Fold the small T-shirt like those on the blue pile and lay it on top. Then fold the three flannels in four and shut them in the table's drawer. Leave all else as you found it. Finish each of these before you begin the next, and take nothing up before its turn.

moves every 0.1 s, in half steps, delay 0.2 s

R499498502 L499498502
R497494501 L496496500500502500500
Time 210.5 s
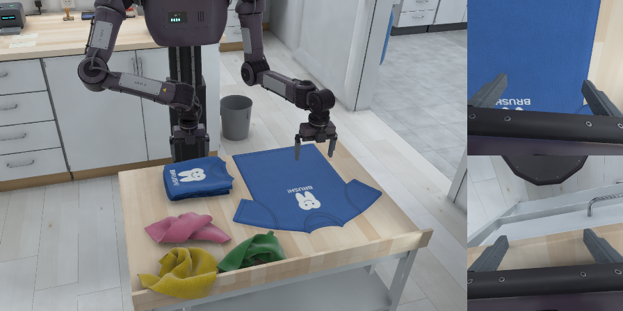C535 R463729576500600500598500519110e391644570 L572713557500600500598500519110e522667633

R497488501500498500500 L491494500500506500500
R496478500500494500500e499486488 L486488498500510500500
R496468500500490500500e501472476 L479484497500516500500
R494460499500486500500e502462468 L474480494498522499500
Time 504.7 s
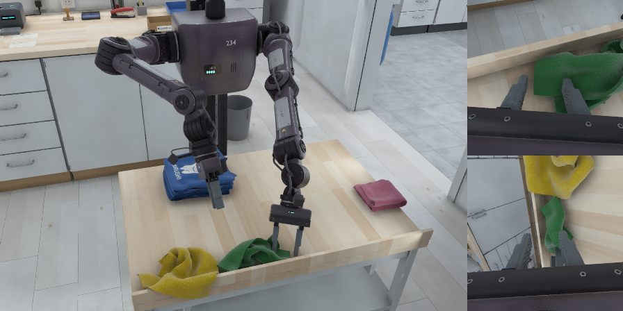C535 R493692465526578444478562575040e415618545 L539726457487578439401492511050e541655575

L498504512500500500494
L496504511
L496504513501498498488
L494504513
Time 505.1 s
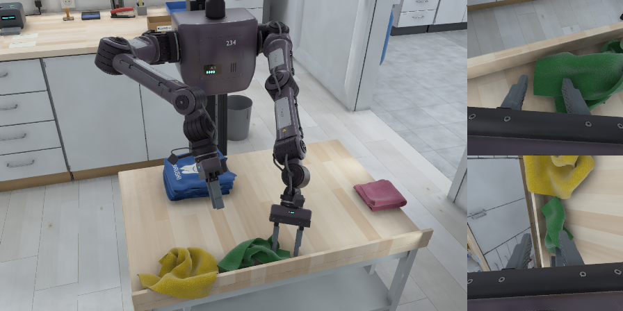C535 R493692465526578444478562575040e415618545 L539726457486578439401491512050e542655575

L495504511501500498490
L495502511
L496502511502500501493
L495504511
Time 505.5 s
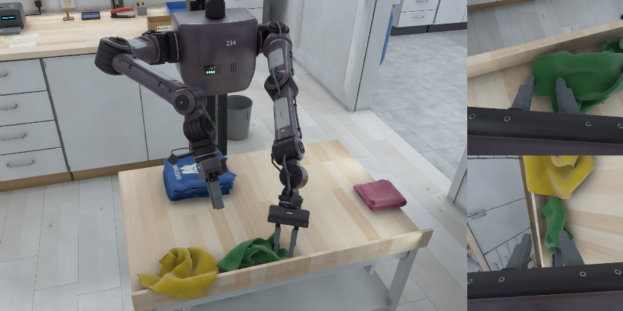C535 R493692465526578444478562576040e415618545 L538727457487578439401492511032e541655575

L496504511500498500493
L495504511
L497504510500500500495
L495504511
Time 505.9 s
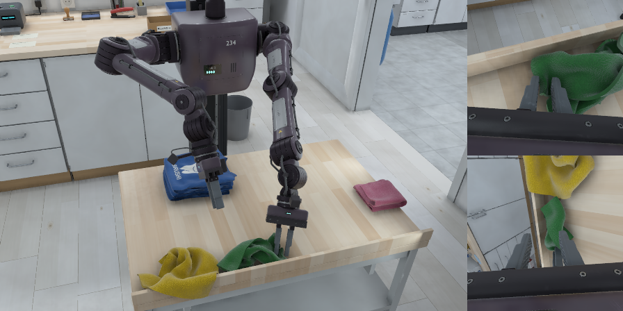C535 R493692465526578444478562575040e415618545 L537727457487578439401492511018e540655575

L496506511501498498494
L494506513501498498494
L496504513502500501500
L494506513
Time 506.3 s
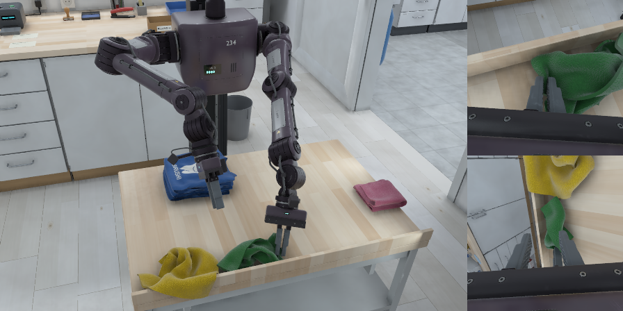C535 R493692465526578444478562575040e415618545 L536727457487578439401492511006e540656575

hold
hold
L496508511
hold
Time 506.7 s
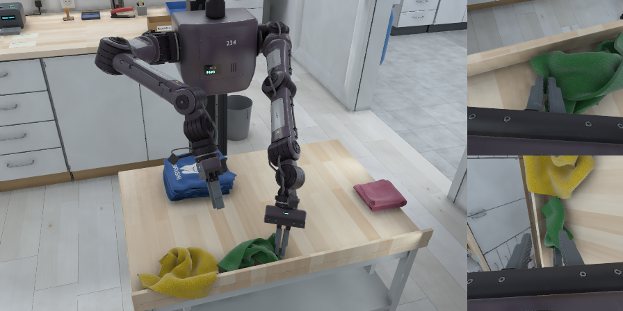C535 R494692465526578444478562575040e416618545 L536727457487578439401492511005e539656576

hold
hold
L502500513e516488497
L499496516e535474496
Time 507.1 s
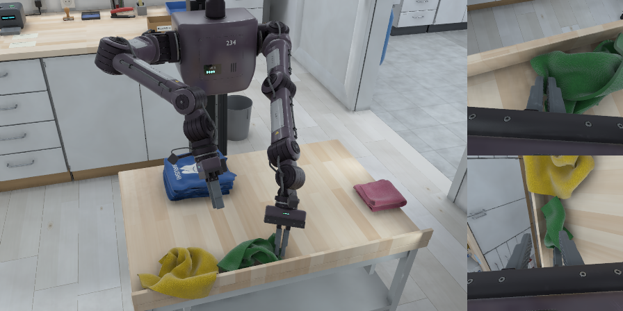C535 R493692465526578444478562575040e416618545 L535727457487578439401492511005e539656576

L500488521e552464495
L503474524e557462499
L509464524
R501496504 L511466524
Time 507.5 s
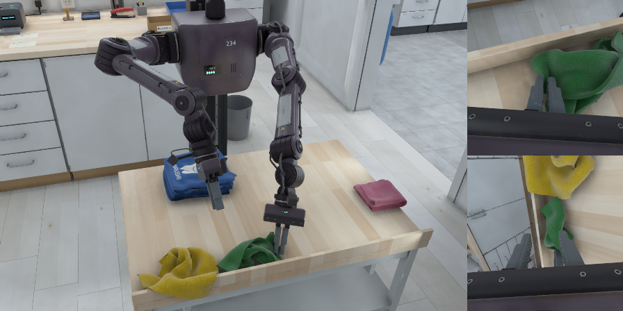C535 R493692464526579444478562576040e415618545 L535726458487579440401492511005e547650575

L512470529501498503500
L513470531504496508500
L520470538505492510500
L522470543506488514500
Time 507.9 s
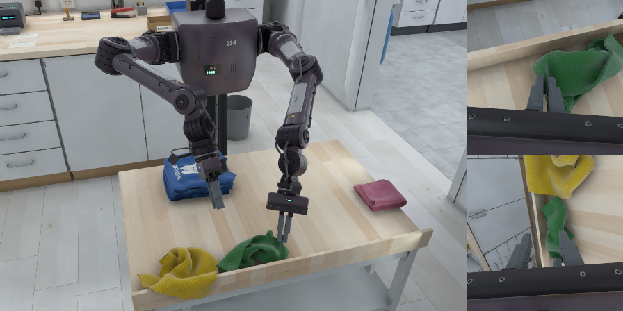C535 R493692464526578444478562575040e415618546 L537719463487579440401491510005e560642576

L525468548509486518500
L528470553511486518500
L526470550511486520500
L525474548511486520500
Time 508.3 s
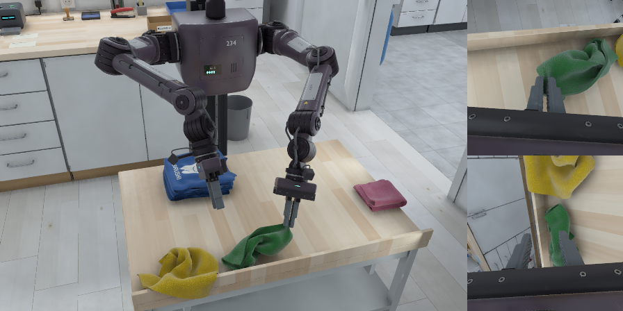C535 R494692465526578444478562576040e415618546 L543712474482581443403478498005e577634583

L522476543509486518500
L519480539508488515500
L514484529505492512500
L509490519504494508500
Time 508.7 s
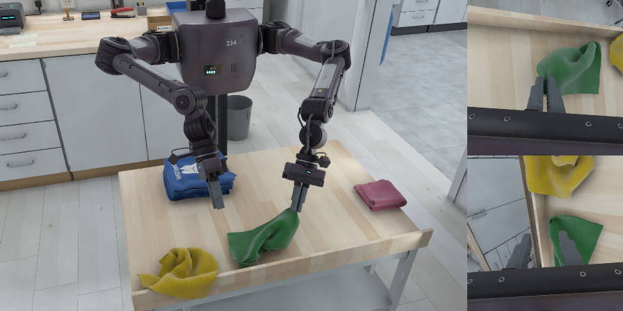C535 R494692465526578444478562576040e415618546 L548707482478581446407467488005e585633589

hold
L499498504
hold
hold
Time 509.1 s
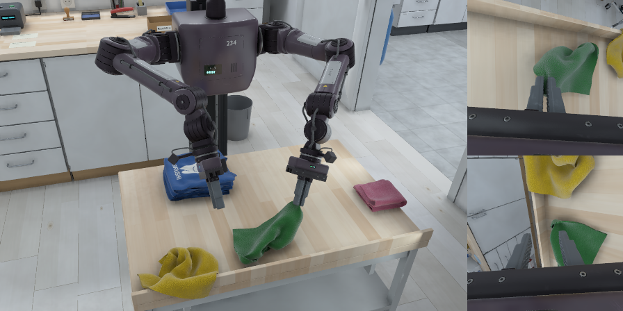C535 R494692464526578444478562576040e415618545 L549705485476582447409463484005e589632592

hold
hold
L500498500
hold
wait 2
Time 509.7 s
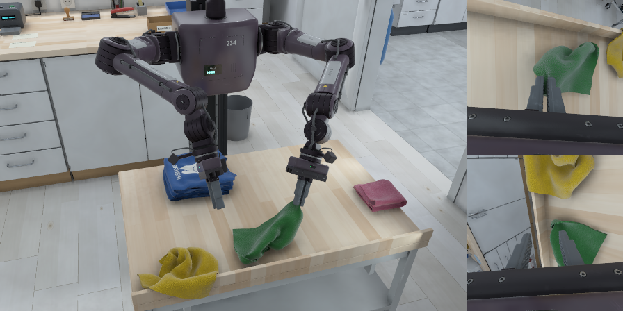C535 R494692465526578444478562576040e415618545 L549705484476582447409463484005e589632592

Re504514495
Re499534491
Re495552488
Re495554490
